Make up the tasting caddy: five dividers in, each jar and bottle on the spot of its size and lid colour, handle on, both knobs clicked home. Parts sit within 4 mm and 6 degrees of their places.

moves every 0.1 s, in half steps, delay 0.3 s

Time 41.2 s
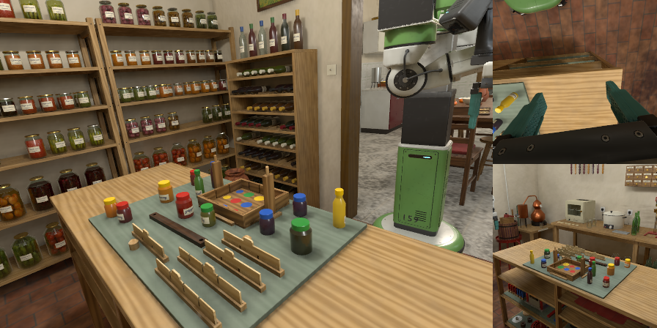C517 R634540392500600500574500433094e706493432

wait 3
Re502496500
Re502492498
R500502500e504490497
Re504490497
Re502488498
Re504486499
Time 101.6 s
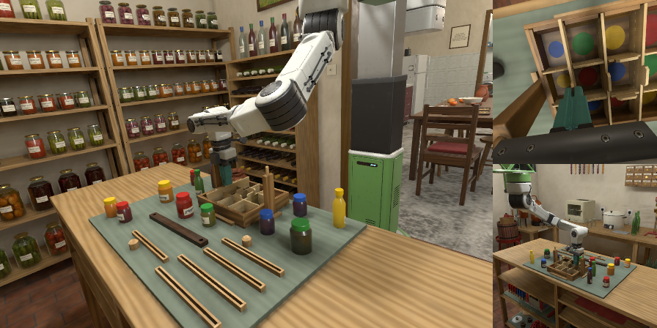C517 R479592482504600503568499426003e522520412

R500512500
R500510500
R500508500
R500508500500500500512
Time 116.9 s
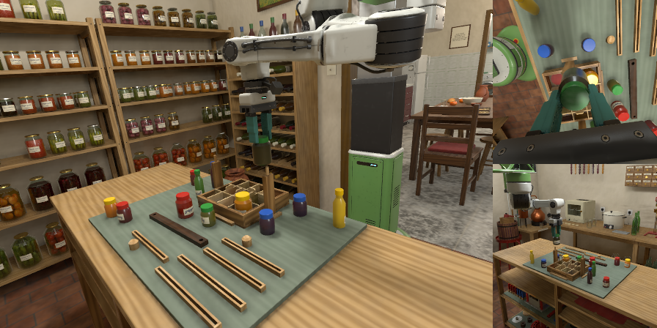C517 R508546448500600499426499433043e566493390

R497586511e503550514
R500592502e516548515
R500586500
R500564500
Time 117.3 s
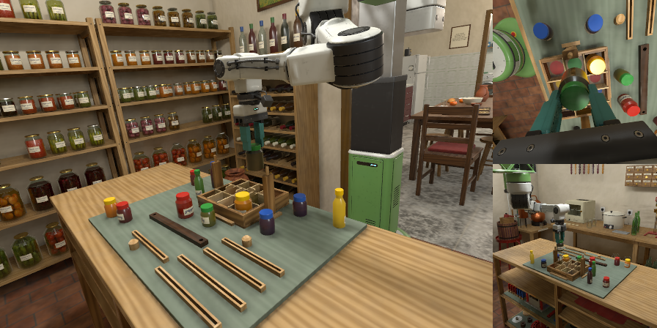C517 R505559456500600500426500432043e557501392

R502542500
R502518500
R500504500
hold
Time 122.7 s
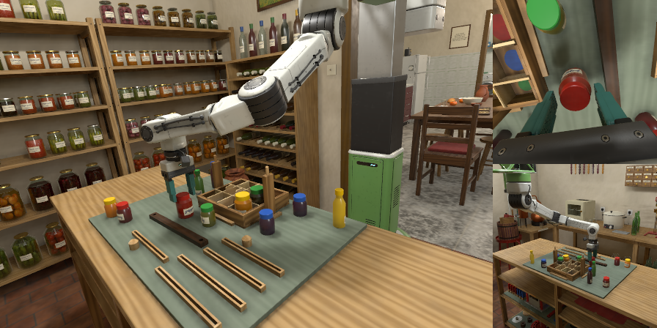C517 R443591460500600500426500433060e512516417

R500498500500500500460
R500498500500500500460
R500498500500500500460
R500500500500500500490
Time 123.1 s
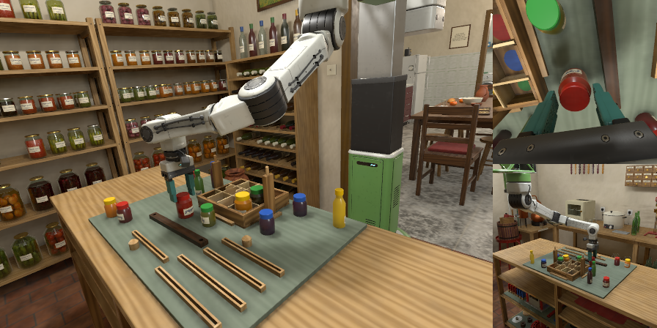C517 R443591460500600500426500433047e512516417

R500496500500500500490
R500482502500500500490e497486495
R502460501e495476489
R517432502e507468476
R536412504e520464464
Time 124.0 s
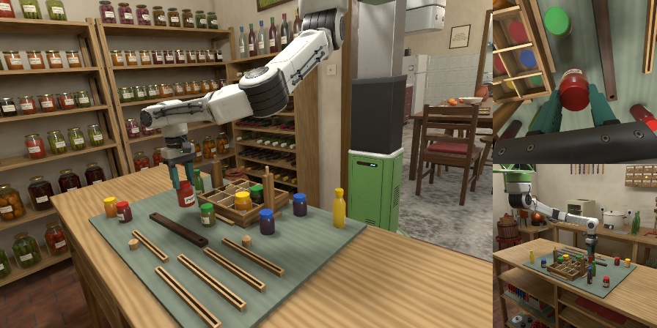C517 R448576461499600500426500433043e516508410

R607470509e562498467
R610476511e563500470
R611484510e566502474
R611490510e567504478
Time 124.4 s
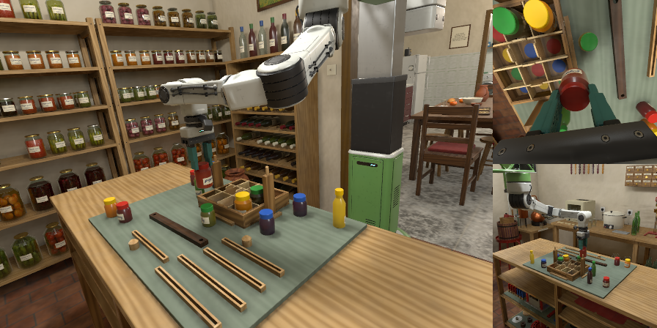C517 R468565462499600500426499433043e528506402

R611492510e570506481
R612496512e570508485
R610506511e573510489
R599516511e571510489
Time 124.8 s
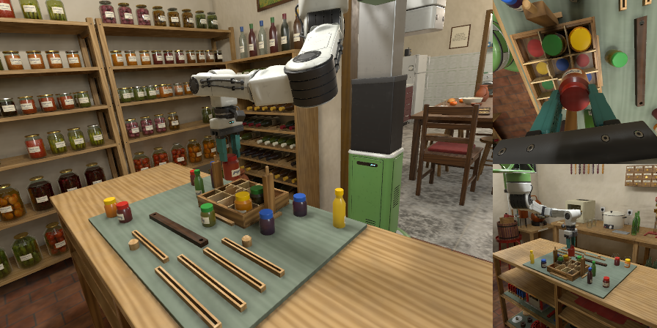C517 R491562464499600500426500433043e542507397

R572534507
R542550504
R519550502
R506538501
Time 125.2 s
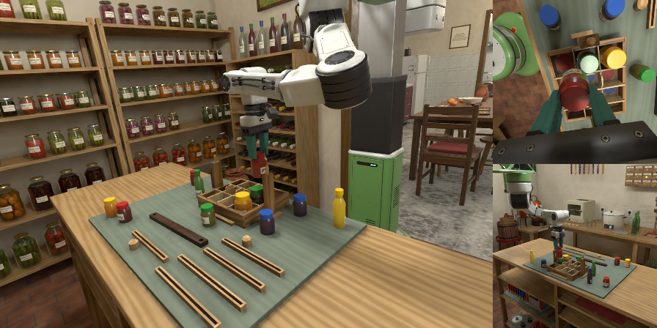C517 R513565466499600500426500433043e557509395

R500518502
hold
R500498500
hold
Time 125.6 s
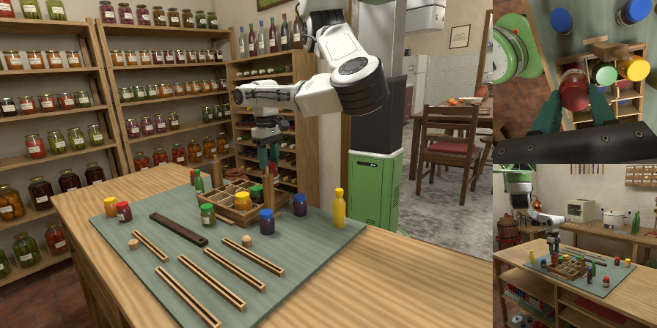C517 R516575466500600500426500433043e560512396

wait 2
R502504501
R502512501500500502500
R500524500
R500532500
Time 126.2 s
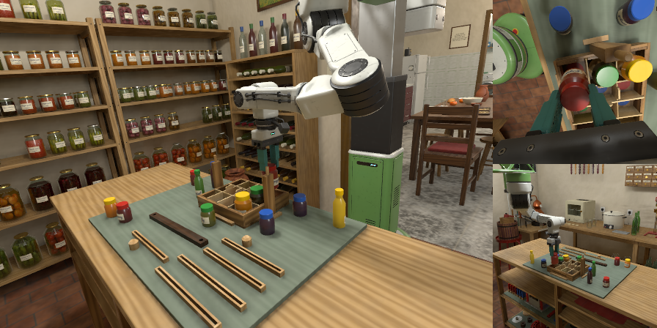C517 R517575467500600500426500433043e561512396

R500538500
R500538500
R500534500
R500526502
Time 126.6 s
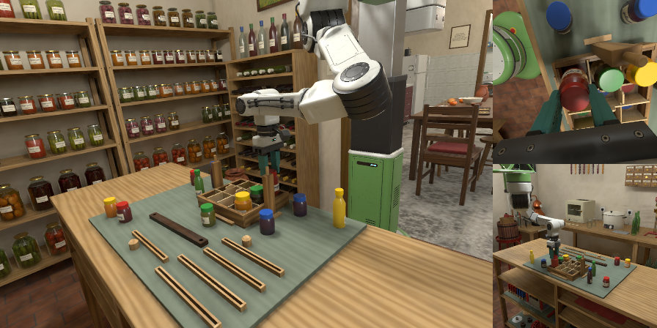C517 R517582467499600500426500433043e562515398

R500518500
R500512500
R500506500
R500502500500500500510
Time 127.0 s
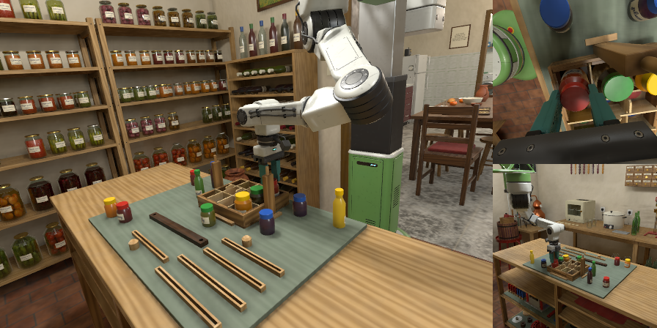C517 R517589467499600500426500433043e563517399

R500502500500500500508
hold
hold
hold
hold
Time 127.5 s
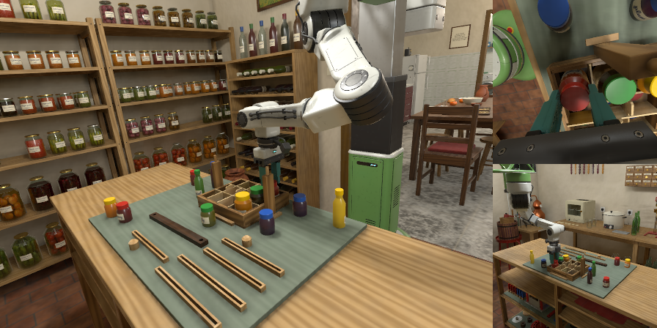C517 R516589467499600500426500433043e563517399

hold
hold
R502484500
R504466499
R514448499
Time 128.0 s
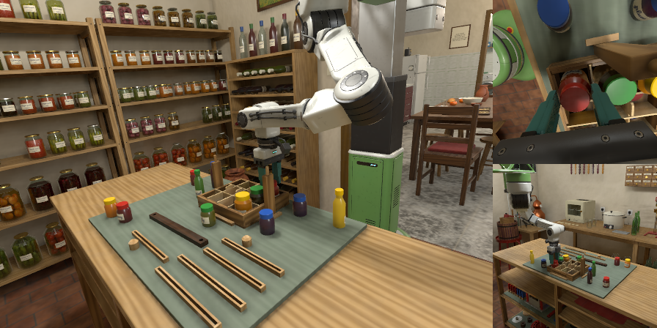C517 R516590467499600500426500433051e563517399

R530442495500504500503
R555454483500512500500
R576472467500520498500
R576488447500526498500
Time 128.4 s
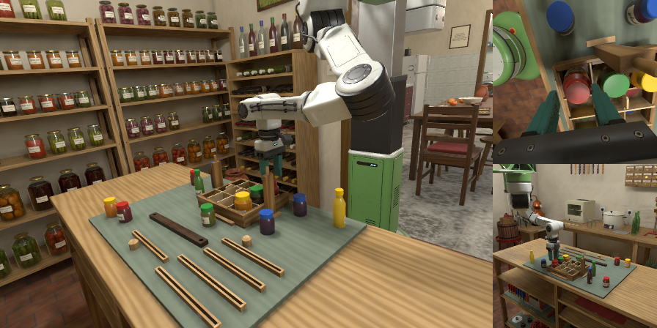C517 R520580466499600500425500433051e565513397

R559504430500528498500
R538524427500524500500
R522538437500514500500
R509540461500506500500
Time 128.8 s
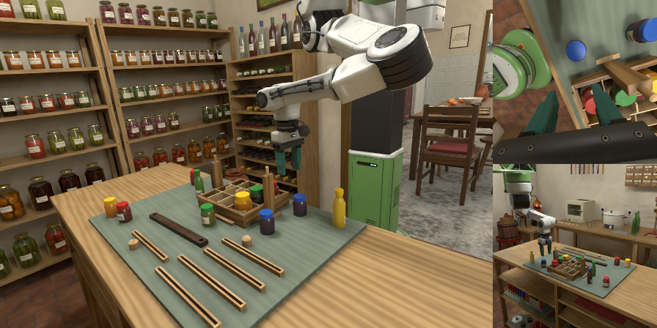C517 R534577456500600500415500447054e582495392

R502532483
R499518496
hold
hold
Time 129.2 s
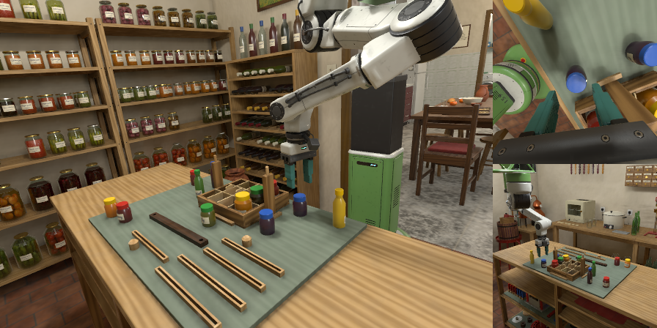C517 R537585446500600500412500453054e588489392

R500500500
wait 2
R498516500
R496534501500502498500
R496540501
R498534500500500500500
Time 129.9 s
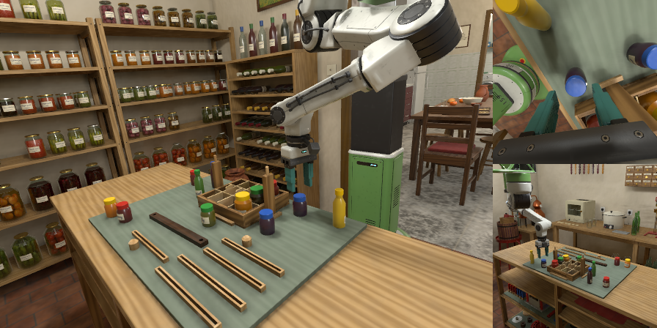C517 R537586446500600500412500453054e588491392

R502520500
hold
hold
R500498500500500500460
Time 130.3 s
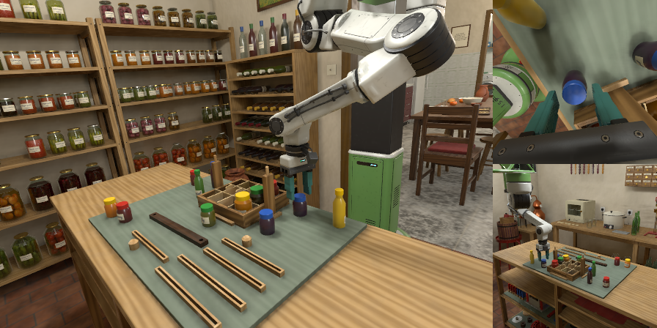C517 R536594446500600500411500454054e587496393

R500498500500500500460
R500500500500500500460
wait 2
R500498500500500500460
R500498500500500500462
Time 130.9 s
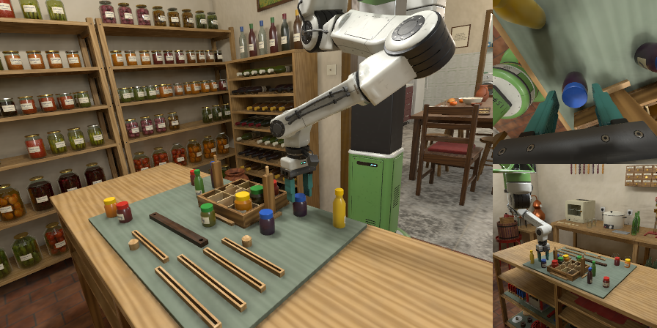C517 R537594446500600500411500454052e587496393

hold
R500496502
R499480502
R499460502
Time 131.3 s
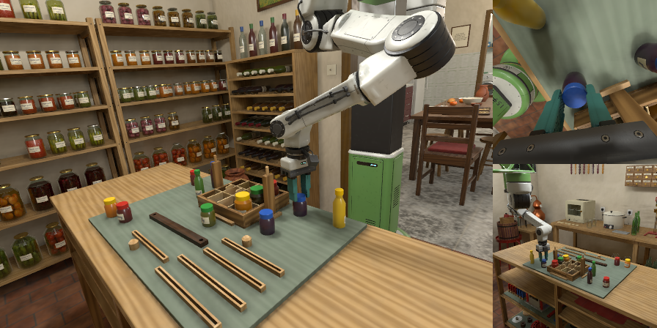C517 R537594446500600500411500454036e587496393

R492434510
R484412520500498500500
R470410536500494500500
R454420550500492500500
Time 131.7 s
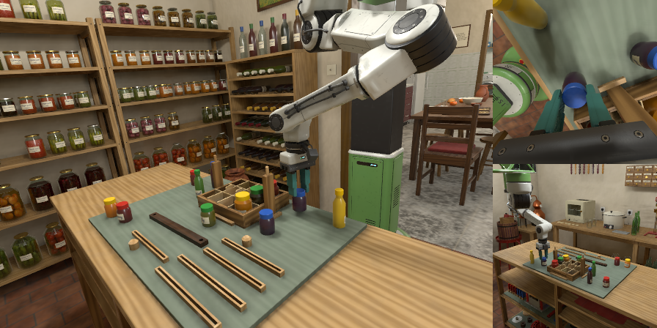C517 R536586447500600500411500454036e586491392

R436440559500488500500
R421456558500482500500
R410472553500480500500
R402484544500480500500
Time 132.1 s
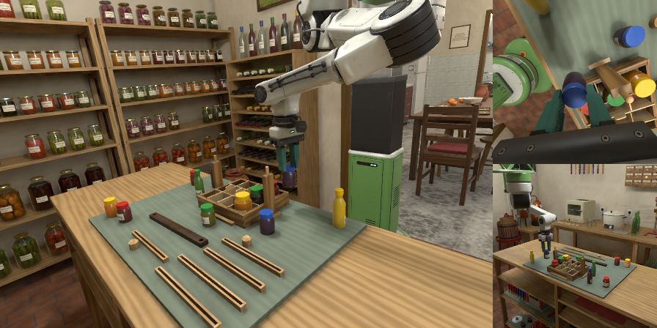C517 R526569456500600500414500448036e572492390

R399496533500480500500
R404510519500484502500
R424534510500490502500
R449554502500494502500
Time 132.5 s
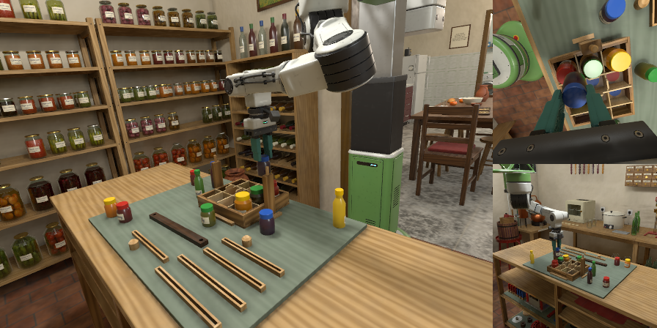C517 R506565466501600500423501436036e546501394

R475554500
R492540500
R500520500
hold
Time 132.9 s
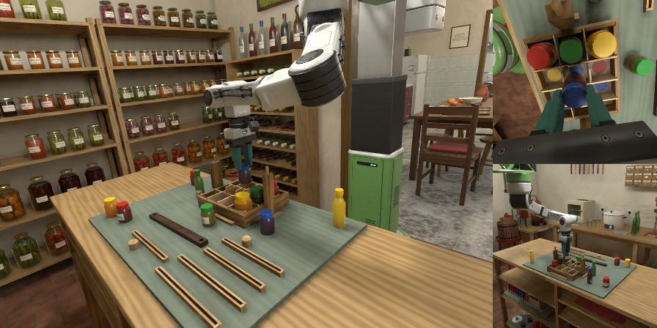C517 R494575467500600500427500432036e540508398

hold
hold
R502506500
R502514500502500500500
R502526500
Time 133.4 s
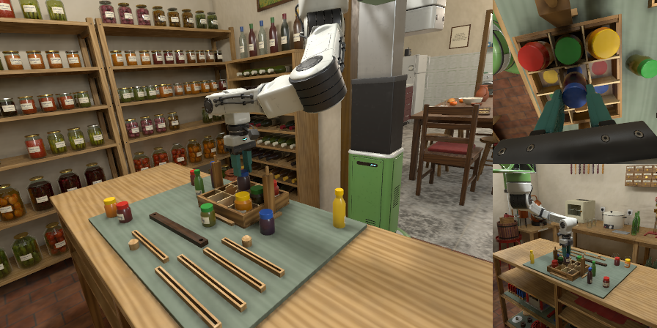C517 R494577467500600500426500432036e540509399

R500534500
R500538500
R500538500
R500534500e501510504
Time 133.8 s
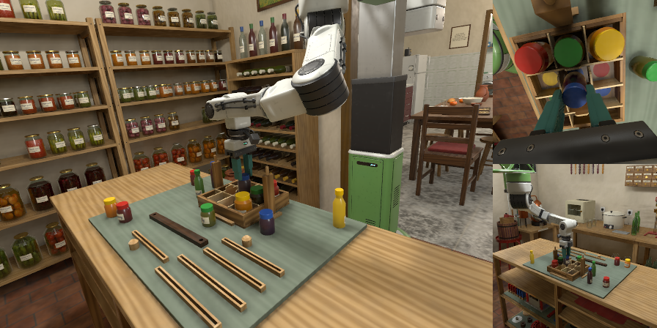C517 R494583467500600501426501432036e541511399

R500528500
R500518500
R500512500
R500506502
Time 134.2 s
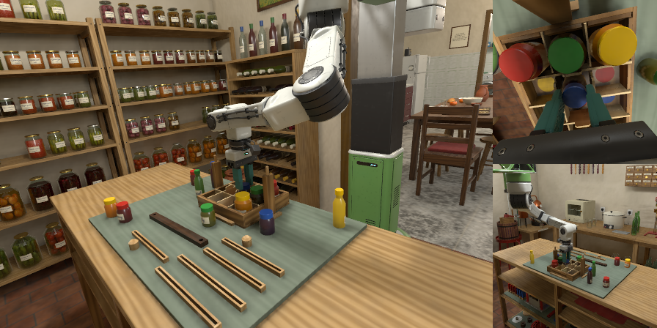C517 R494590467500600501426501432036e542514401

R500504502500500500510
R500502500500500500509
hold
hold
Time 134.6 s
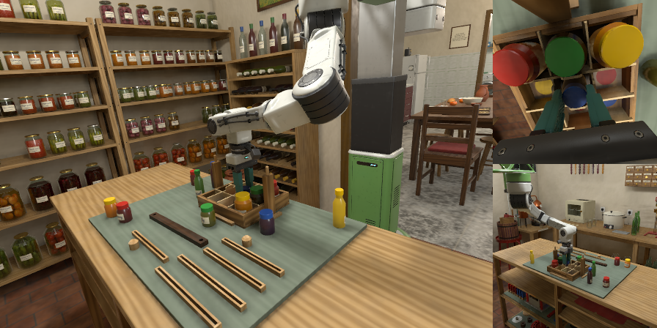C517 R494592467500600501426501432036e542515401

hold
hold
hold
hold
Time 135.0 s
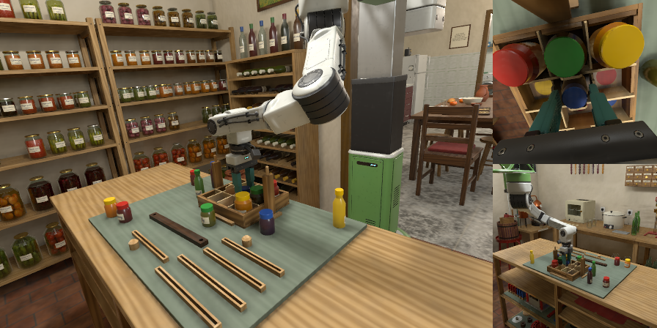C517 R494592467500600501426501432045e542515401

R502482501
R502462500500500500508
R498436492
R497418478500502500500
R497418453500506500500
R498430431500510500500
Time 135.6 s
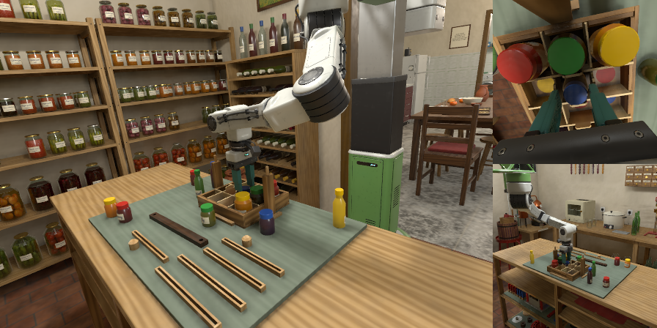C517 R495587467500600501426501432045e542512399

R506452412500514500500
R516474404498518500500
R528492401498520500500e586452479
R539506404500520500500e589458487
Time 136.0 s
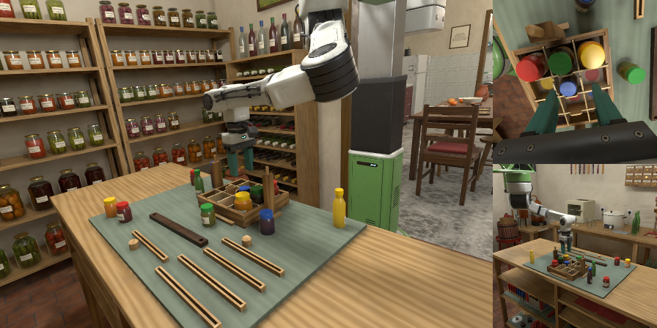C517 R494571455500600501423500436053e550499393

R549522412500518500500
R552538426498514500500
R545556446498510500500
R533568465500506500500
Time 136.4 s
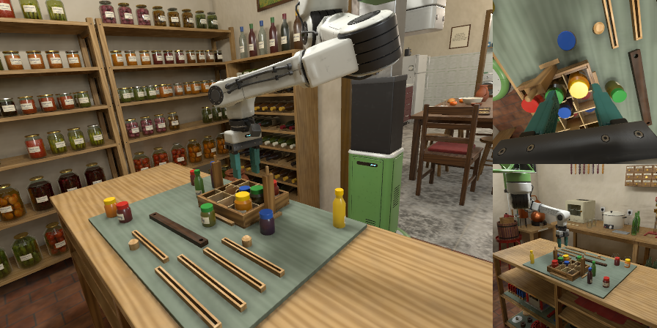C517 R501570435500600501415500448053e569491390

R518560481
R509540494
R502518500
R500506500
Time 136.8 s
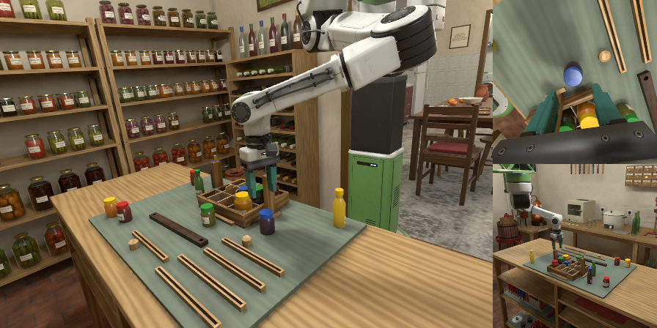C517 R509583425500600500411500454053e579495392

hold
hold
R498516500
R498532500498500499500
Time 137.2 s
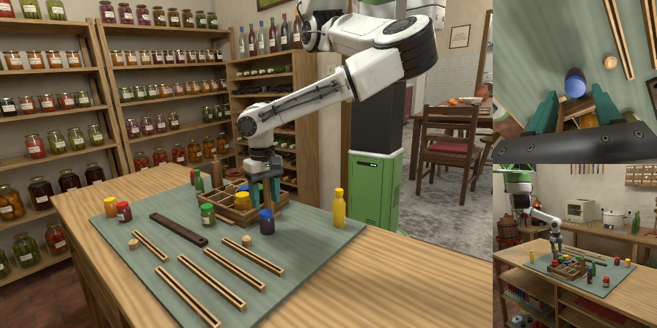C517 R510586424500600500411500454053e580497392

R499538502
R500534502
R500520500
hold
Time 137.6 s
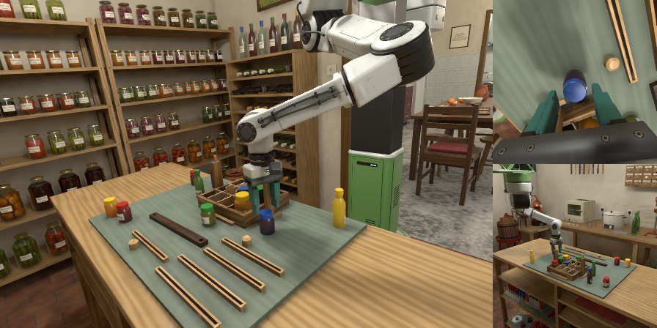C517 R509592424500600499411500454053e578500393

R500500500
R500500502500500500460
R500500502500500500460
R500500500500500500460
hold
R500500500500500500460
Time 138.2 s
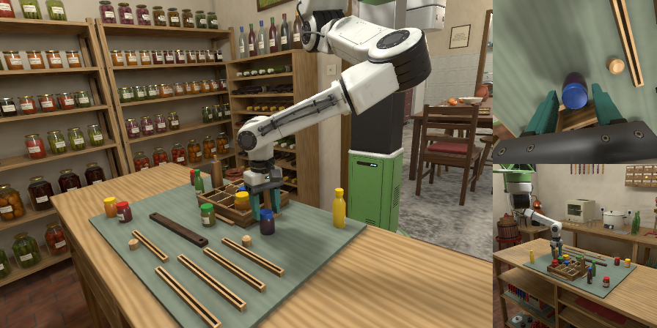C517 R509595424500600499411500454053e578502393

R500498500500500500460
hold
hold
R500496502
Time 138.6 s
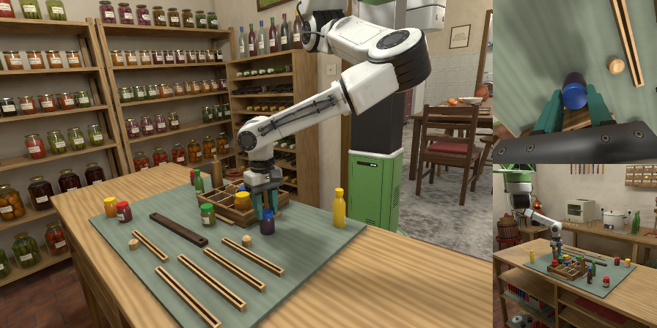C517 R509595424500600499411500454037e578502393

R500480502
R499456502e500470492
R492426508e495454487
R484404518500498500500e486446485
R470402536502496500500
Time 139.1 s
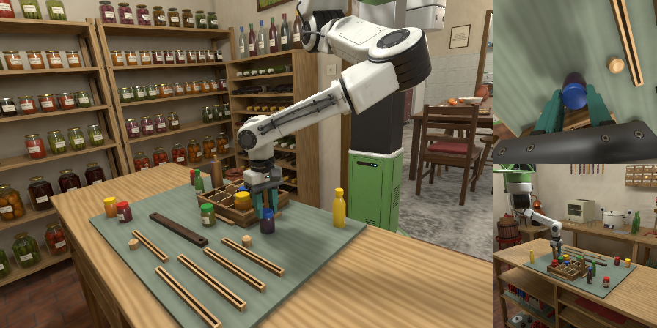C517 R509592424500600499411500453036e578499392

R455414554502492500500
R441438570500488500500
R433460580500484500500
R428480585500482500500
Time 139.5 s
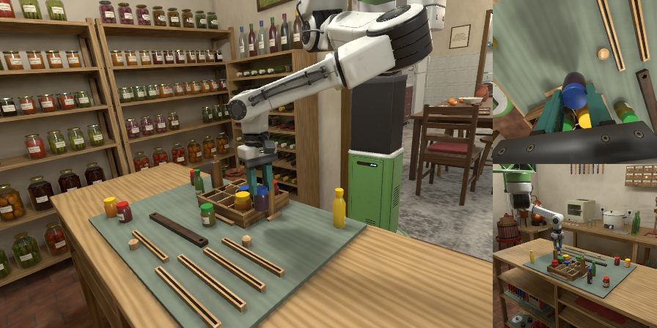C517 R504573430500600500412500452036e571490390

R426494588500480500500e378526523
R425506588500482500500e378528533
R428516585500484500500e389532541
R436532575500488502500e408536545
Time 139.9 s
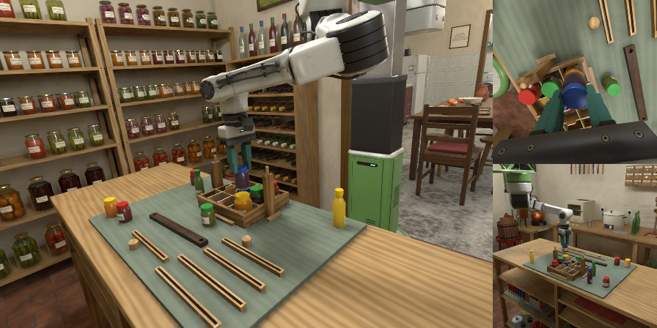C517 R490566447501600500419500441036e546494392

R449548560500492502500
R472550536
R489540513500498500500
R499522502
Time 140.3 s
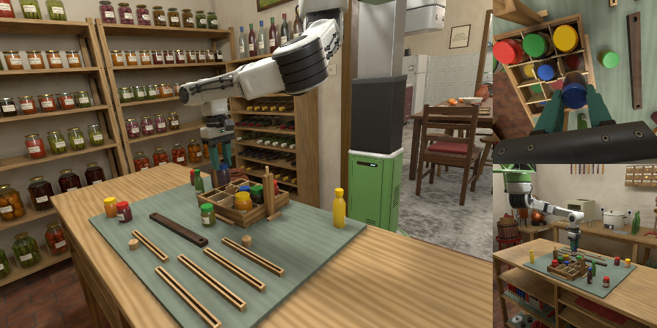C517 R476571463500600500426500433036e526502402

hold
hold
hold
hold
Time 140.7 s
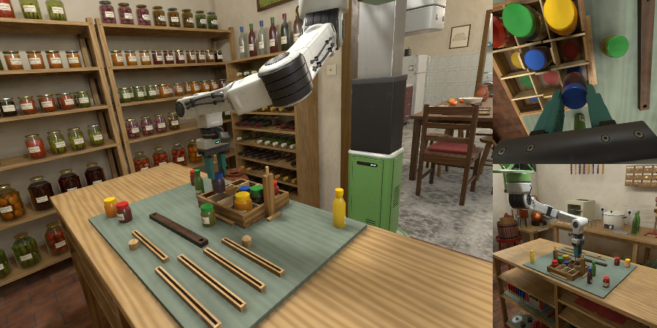C517 R473578467501600500427500432036e524506404

R501504498500500502500
R501510498
R501522498
R500532498
R500540500
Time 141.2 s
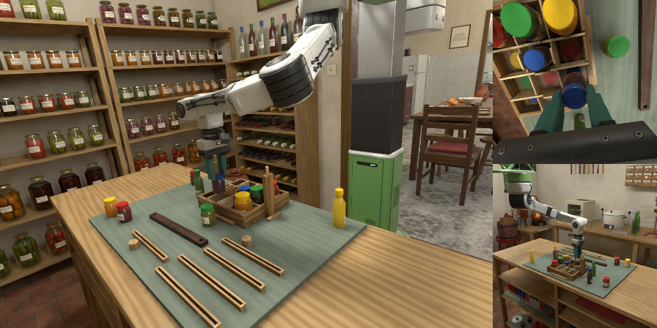C517 R473579466500600500427500432036e525506404

R500540502
R500534500
R500526500
R500520500
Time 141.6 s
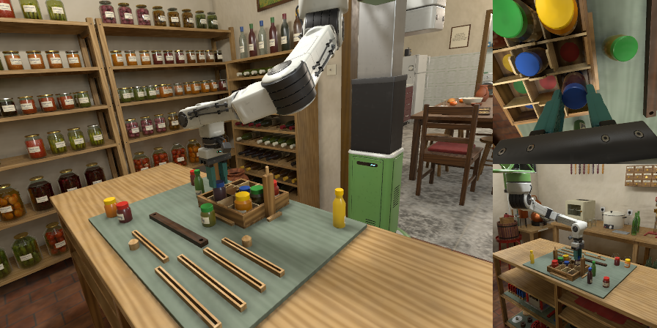C517 R473588466500600500427500432036e526511405

R500514500
hold
R500502502500500500510
R500500502500500500509
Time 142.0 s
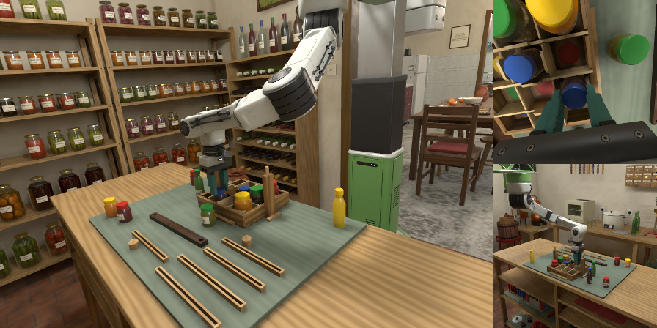C517 R473592466500600500427500432036e527513406

hold
hold
hold
hold
